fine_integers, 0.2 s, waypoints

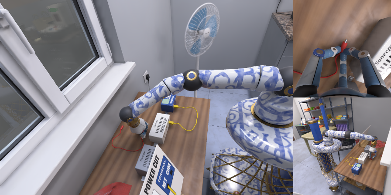R 657 115 23, -1 -31 -95, -100 -3 2, 5, tips 0 -12 145, 4 9 144, -5 7 143. Base. Camera 331 585 771, 36 -67 -65, -93 -34 -16
65699,11471,2291,20796,-20133,3019,490,0,-1168,14482,443,946,14359,-543,745,14265,0,0,0

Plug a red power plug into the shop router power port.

66152,11260,6351,21196,-20520,3403,2421,0,1332,12882,-1857,-1054,12059,1757,-1055,12165,-1,2,0
